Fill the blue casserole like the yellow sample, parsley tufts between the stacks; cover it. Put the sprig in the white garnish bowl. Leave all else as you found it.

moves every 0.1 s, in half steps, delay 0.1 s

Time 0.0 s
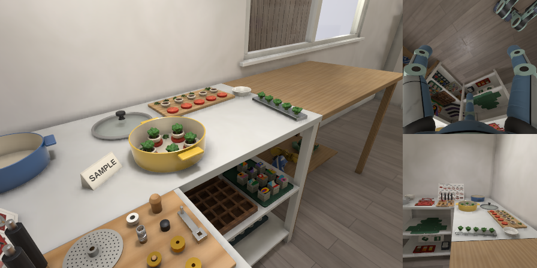C529 R756547330500600499454500411142t500418647i571541647m429541647e797472255

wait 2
B502498502
B504496504
B507494507
B509492508
B511491510
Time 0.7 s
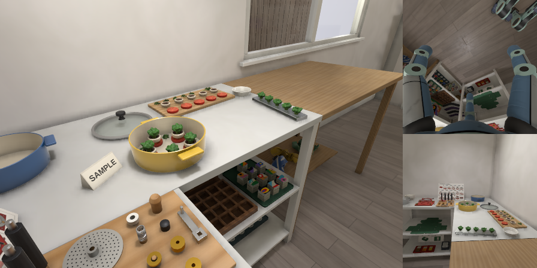C529 R753547331500600499456500410142t500418647i571541647m429541647e796472256

B512489512
B514487515
B516485516
B519483518
B521482520
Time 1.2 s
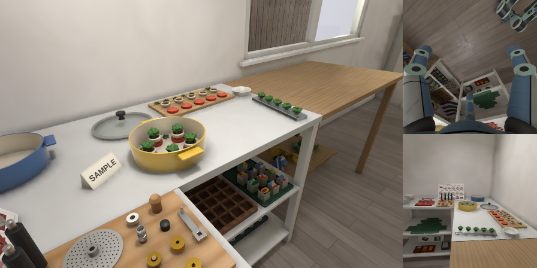C529 R744547337500600499461500408142t500418647i571541647m429541647e790472264

B523481522
B524480523
B525478524
B527476526
B529474528
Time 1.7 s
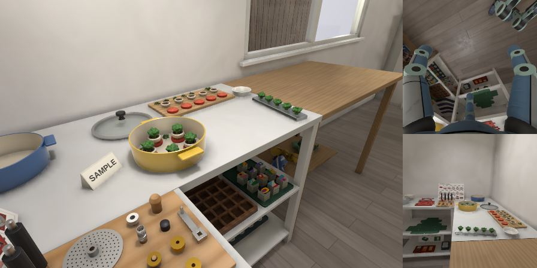C529 R725547347500600500470500405142t500418647i571541647m429541647e778472280

B531473531
B533472532
B534471532
B536469534
B537468535
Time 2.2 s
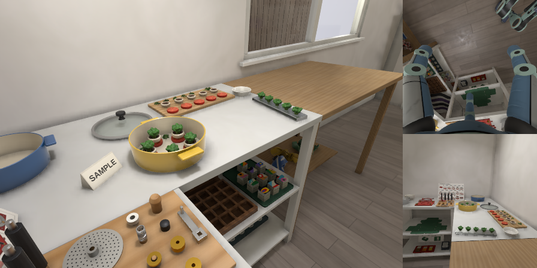C529 R703547356500600500481500402142t500418647i571541647m429541647e765472293

B537468536
B539467538
B540466538
B541465539
B542465540
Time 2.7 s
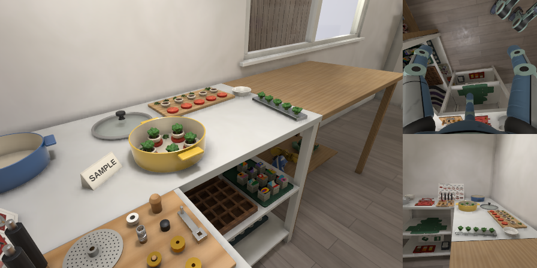C529 R670547364500600500496500400142t500418647i571541647m429541647e739472313

B542464540
B542464541
B545463543
B545462543
B546461543
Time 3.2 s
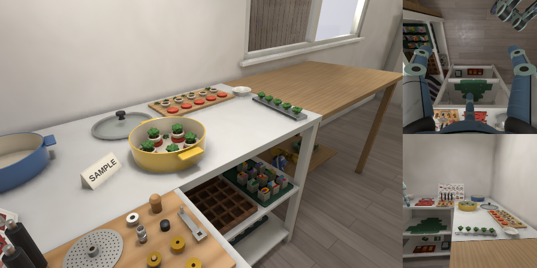C529 R639547366500600500511500401142t500418647i571541647m429541647e718472325

B544462542
B546462543
B546462544
B546461544
B545461544
